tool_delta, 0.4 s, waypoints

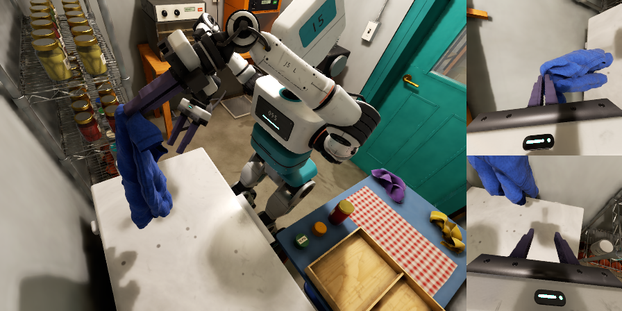R -162 573 559, -44 72 -54, -66 15 73, 55. L -177 272 358, -79 51 -33, 40 85 35, 5. Base. Camera 1646, 6 73 68, 100 -9 0

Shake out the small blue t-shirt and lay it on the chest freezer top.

R535480490502528486496 L505498524501500500495 B500500500
